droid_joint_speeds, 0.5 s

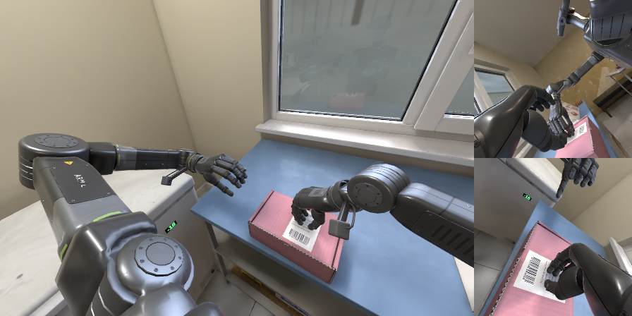R joints 97 -3 -89 82 95 -54 -14, 402 220 94, 4 0 -100, -12 99 0, 12, tips 15 32 125, 21 59 125, 4 60 125, -13 60 122, -27 62 110. L joints 55 114 -78 106 17 83 54, 283 380 193, 31 -77 -56, -11 56 -82, 62, tips 15 -8 124, 21 -85 125, 4 -85 126, -13 -86 122, -27 -89 109. Torso joints 196. Base. Head 54 29. Camera 119 77 519, 44 71 -55, 80 -59 -11

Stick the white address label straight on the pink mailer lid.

[0.03, 0.02, -0.03, 0.08, -0.01, 0.03, 0.07, 0.88, 0.002, 0.007, 0.000, 0.001, 0.003, 0.001, 0.000, 0.000, 0.000, 0.000, 0.000, 0.000, 0.000, 0.000, 0.000, 0.00, 0.00, 0.00, 0.00, 0.00, 0.00, 0.00, 0.35, 0.000, 0.000, 0.000, 0.000, 0.000, 0.000, 0.000, 0.000, 0.000, 0.000, 0.000, 0.000, 0.000, 0.000, 0.000, -0.001, 0.000, 0.000, 0.000, 0.00, 0.00]
